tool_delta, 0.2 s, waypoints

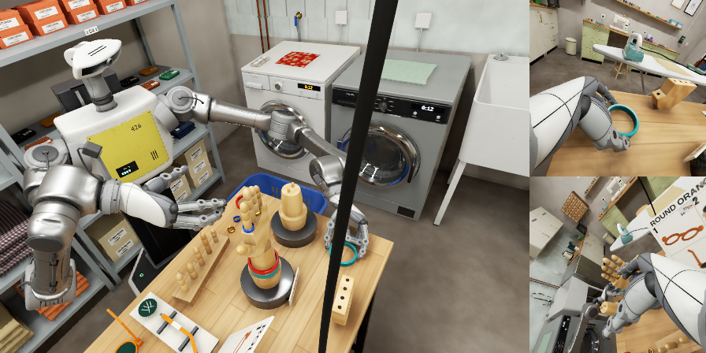R -179 403 461, 64 28 71, 64 32 -70, 104, tips 9 -10 133, 25 112 135, 7 113 135, -11 113 131. L 129 712 506, -35 63 -70, -91 -3 42, 45, tips 12 -9 134, 16 -93 135, 6 -47 79, -11 -43 70. Base. Camera 728, -8 65 76, 99 12 0

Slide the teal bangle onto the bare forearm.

R500500500500500500500 L500499500500500500484t501477498i502522498m500500497r500500498
